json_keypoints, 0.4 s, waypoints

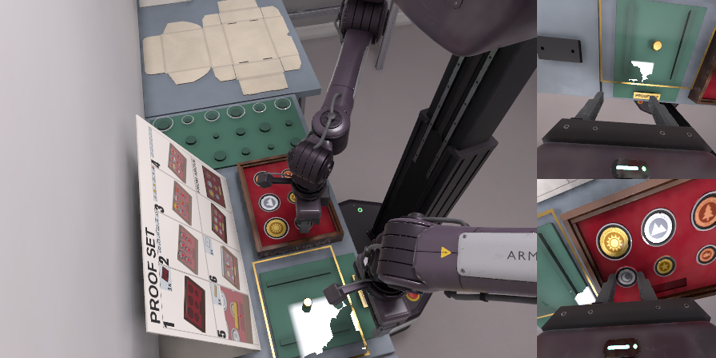R 328 67 36, 0 0 -100, -35 -93 0, 37. L 314 308 99, 0 -1 -100, -15 -99 0, 81. Base. Camera 562 462 822, -21 -55 -81, -93 37 -1
{"right": {"points": [327.1, 66.9, 156.2, 337.6, 93.5, 36.2, 317.4, 40.4, 36.1]}, "left": {"points": [313.7, 308.6, 218.7, 306.3, 258.0, 98.9, 321.2, 357.9, 98.4]}, "base": [0.0, 0.0, 0.000]}

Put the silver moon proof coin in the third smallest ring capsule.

{"right": {"points": [326.5, 66.1, 166.5, 338.7, 96.9, 46.7, 315.6, 36.0, 46.4]}, "left": {"points": [313.9, 308.5, 218.7, 306.9, 258.0, 98.9, 321.3, 358.0, 98.5]}, "base": [-0.5, 0.7, 0.000]}
